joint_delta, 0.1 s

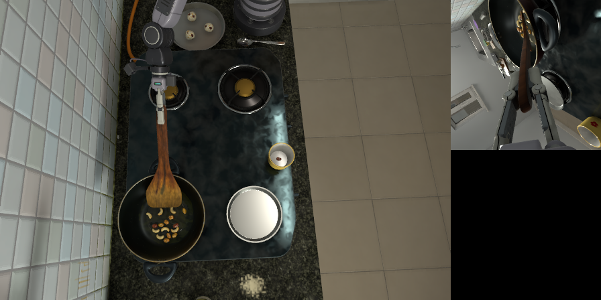R joints -6 43 87 88 27 -18, 622 161 314, 62 53 -58, -45 -37 -81, 6. Camera 734 486 1083, -20 -18 -96, -68 74 0

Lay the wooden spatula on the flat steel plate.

R501493499488502514494
